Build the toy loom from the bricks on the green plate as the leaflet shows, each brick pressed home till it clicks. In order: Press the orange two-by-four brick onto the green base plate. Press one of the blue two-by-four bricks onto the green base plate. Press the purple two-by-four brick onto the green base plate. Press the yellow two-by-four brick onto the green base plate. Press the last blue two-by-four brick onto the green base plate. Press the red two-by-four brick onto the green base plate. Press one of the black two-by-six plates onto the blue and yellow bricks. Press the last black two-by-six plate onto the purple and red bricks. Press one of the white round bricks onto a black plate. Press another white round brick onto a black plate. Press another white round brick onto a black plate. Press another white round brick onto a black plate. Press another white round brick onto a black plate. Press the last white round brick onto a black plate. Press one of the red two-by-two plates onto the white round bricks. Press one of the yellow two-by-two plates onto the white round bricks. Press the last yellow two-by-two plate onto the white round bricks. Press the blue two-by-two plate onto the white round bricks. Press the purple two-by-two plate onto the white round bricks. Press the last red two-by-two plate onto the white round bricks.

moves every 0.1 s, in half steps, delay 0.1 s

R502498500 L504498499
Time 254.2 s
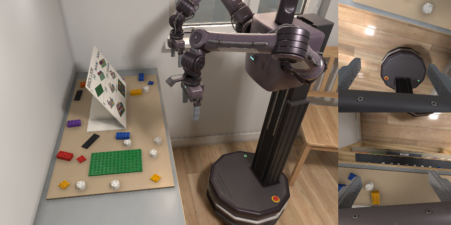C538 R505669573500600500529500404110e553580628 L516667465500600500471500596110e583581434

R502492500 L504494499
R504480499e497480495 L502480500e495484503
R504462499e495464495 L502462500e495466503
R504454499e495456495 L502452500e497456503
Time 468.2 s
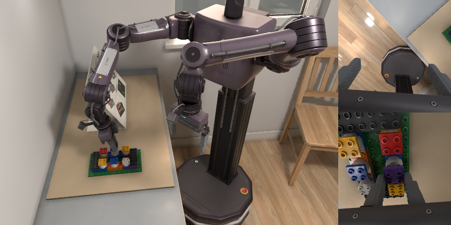C538 R438712459524597502488500599031e444613522 L510654409500600500425500566110e583569418

R503510503
R502508501
R502506501
R502506501
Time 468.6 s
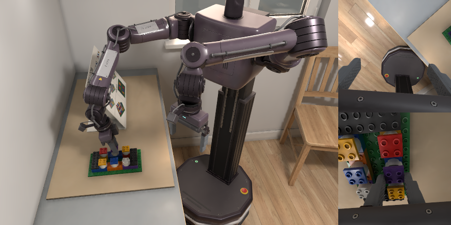C538 R438714459524597503488500599031e444615522 L510654409500600500425500566110e583569418

R503504503
hold
hold
R503510503
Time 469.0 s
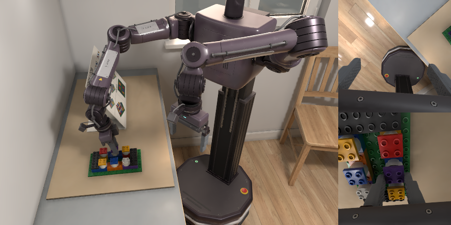C538 R438715459524597502488501599031e444615522 L510654409500600500425500566110e583569418

R503516503
R503520503
R503522503
R503524503
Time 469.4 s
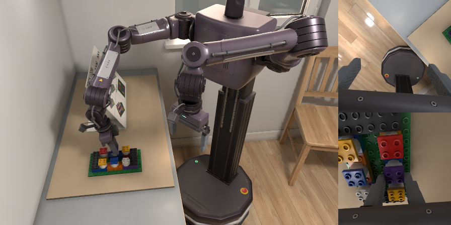C538 R438715459524597502488500599031e444616521 L510654409500600500425500566110e583569418

hold
hold
R503512503
R503502503499500502515
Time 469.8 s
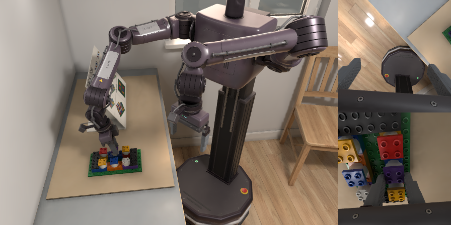C538 R438715459524597503488500599031e445616520 L510654409500600500425500566110e583569418

R503500503
hold
R503500503500500500500
hold
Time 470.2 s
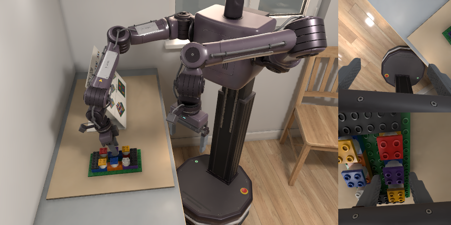C538 R438716459523597503488500599046e444616522 L510654409500600500425500566110e583569418

hold
hold
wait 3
R503496503
hold
